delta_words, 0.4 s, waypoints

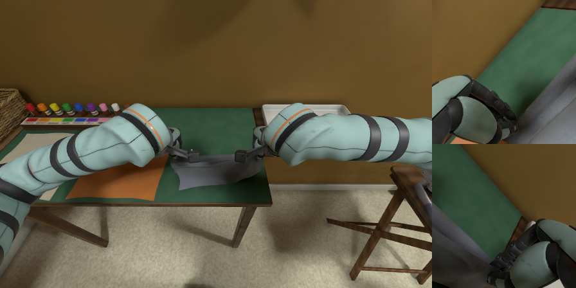R 105 359 272, 0 100 0, 0 0 100, 0, tips 12 28 104, 17 39 104, 4 43 104. L -101 361 269, 0 100 -1, 0 -1 -100, 0, tips 12 -37 103, 17 -47 105, 3 -44 104. Base. Head 0 34. Camera 470, 0 76 65, 100 0 0

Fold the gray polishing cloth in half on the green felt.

R up 5 away 4 open 1t503518494i499487493m500496498 L up 5 away 4t502486494i499514494m500506497 B500500500
